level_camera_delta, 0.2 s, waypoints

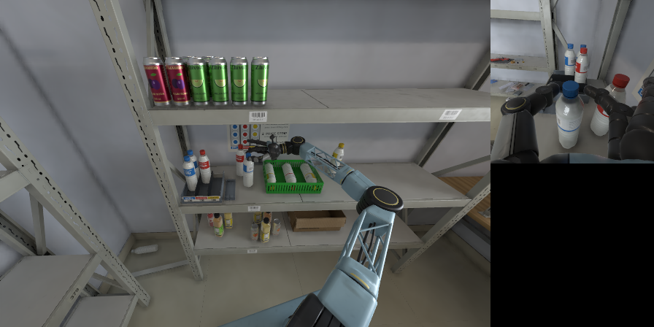R 28 502 828, -98 17 -9, -9 0 100, 44, tips 0 -35 175, 30 125 157, 0 32 178, -30 124 158. Base. Head -15 34. Camera 1651, 0 56 83, 100 0 0

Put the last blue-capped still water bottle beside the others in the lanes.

R500500496500516497501t500500500i500500500m500501500r500501500 B500500500 E499503
